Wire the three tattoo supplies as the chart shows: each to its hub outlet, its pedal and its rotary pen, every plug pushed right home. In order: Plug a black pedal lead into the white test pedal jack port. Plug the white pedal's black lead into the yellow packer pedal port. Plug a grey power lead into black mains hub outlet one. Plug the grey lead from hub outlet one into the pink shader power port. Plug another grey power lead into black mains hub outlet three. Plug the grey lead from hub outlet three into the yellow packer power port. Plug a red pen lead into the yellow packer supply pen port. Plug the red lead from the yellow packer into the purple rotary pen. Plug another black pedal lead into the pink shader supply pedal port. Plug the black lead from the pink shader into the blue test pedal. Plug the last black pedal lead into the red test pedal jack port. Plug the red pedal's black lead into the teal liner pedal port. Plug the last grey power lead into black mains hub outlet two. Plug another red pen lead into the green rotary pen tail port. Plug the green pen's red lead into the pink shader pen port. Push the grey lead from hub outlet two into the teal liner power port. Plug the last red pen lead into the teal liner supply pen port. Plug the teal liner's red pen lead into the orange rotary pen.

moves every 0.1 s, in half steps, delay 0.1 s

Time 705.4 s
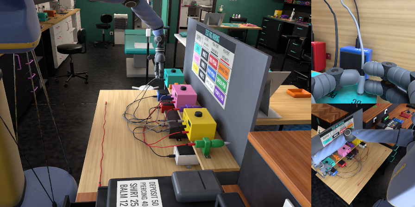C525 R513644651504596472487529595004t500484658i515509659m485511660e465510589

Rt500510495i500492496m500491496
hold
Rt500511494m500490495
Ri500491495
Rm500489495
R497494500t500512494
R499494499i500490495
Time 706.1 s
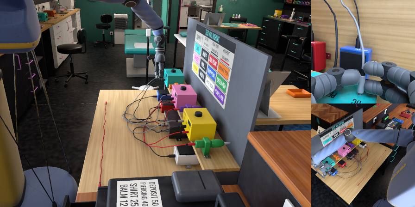C525 R513644651504596472487529595003t500485658i515509660m485511661e465510589

R503496500t500512493m500488494
R506496500t500513492i500489494m500487493
R510496501i500488494
R513496501
R516496501t500514492
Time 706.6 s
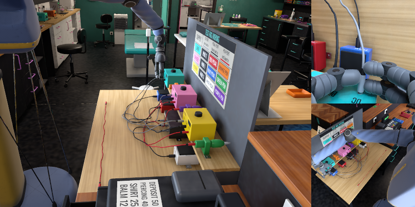C525 R514644651505596472487529595003t500485658i515509660m485511661e464510590

R516496501
R514496500
R518496501
R521496501
R499498499
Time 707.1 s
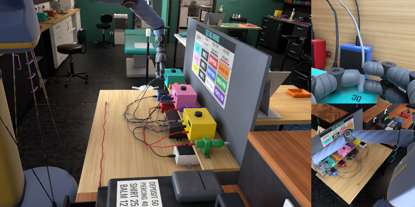C525 R515644651504596471487529595003t500485658i515509660m485511661e463511591

hold
hold
hold
hold
R500496500
